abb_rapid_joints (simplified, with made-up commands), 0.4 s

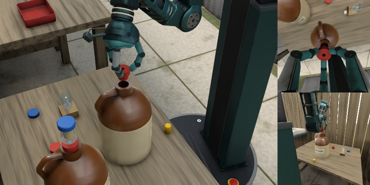R joints -19 5 131 25 -101 154, 375 156 347, 1 2 -100, -53 -85 -2, 33, tips 0 -24 151, 22 13 151, -22 13 151. Torso joints 713. Base. Camera 554 992 1016, -19 -72 -67, -96 27 -1
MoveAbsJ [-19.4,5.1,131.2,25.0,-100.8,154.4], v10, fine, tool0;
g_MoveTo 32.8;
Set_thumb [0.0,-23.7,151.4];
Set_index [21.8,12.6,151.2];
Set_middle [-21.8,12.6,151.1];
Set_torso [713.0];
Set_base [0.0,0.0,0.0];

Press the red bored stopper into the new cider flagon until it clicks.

MoveAbsJ [-19.4,1.5,127.5,24.6,-93.7,151.0], v80, fine, tool0;
g_MoveTo 17.8;
Set_thumb [0.0,11.2,129.5];
Set_index [-18.2,-12.4,117.2];
Set_middle [18.2,-11.4,118.1];
Set_base [-0.1,0.0,0.0];
